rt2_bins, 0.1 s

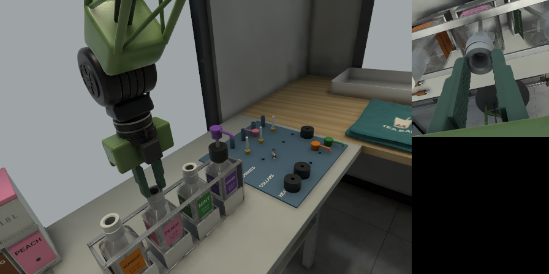R 819 229 181, 0 0 -100, 29 -96 0, 25. Base. Camera 423 266 500, 80 -34 -49, -45 -89 -13

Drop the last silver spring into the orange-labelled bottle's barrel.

0 129 125 139 128 130 124 194 128 128 128
